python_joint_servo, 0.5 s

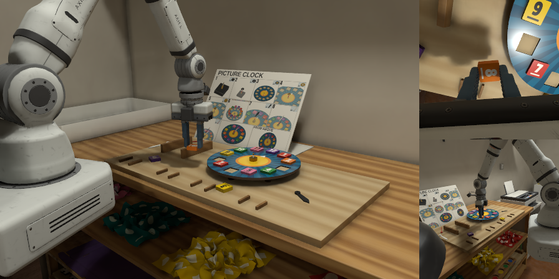R joints 17 32 119 1 29 -20, 499 -129 895, 1 0 -100, 6 -100 0, 31. Torso joints 533. Base. Camera -443 -612 1201, 88 40 -27, 41 -91 -3
arm.servo_j([0.289, 0.554, 2.080, 0.010, 0.503, -0.357])
arm.gripper.move(0.031)
torso.move(0.533)
base.move(0.000, 0.000, 0.000)

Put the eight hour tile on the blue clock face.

arm.servo_j([0.376, 0.610, 1.960, 0.012, 0.562, -1.329])
arm.gripper.move(0.021)
